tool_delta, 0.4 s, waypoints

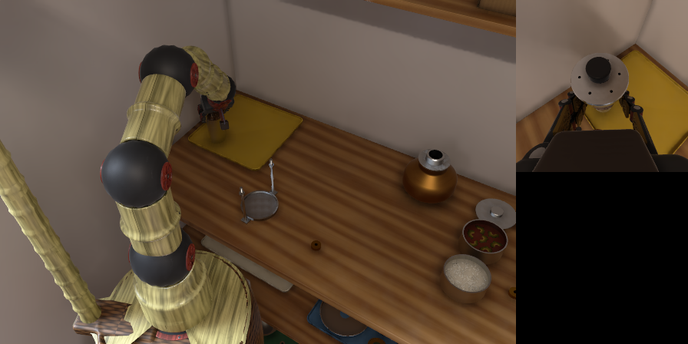R -215 1022 1279, -22 77 60, 94 1 33, 59. Base. Camera 1141, -5 72 70, 100 7 0

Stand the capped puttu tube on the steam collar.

R505513475500500501491 B500500500
